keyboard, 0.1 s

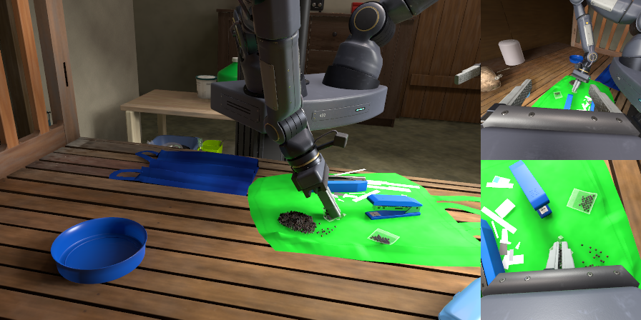R 218 409 726, 53 84 -14, -25 0 -97, 4. L 517 127 787, -85 24 -47, -47 7 88, 110. Camera 427, 1 38 93, 100 -3 0

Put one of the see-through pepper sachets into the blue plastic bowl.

R> r5
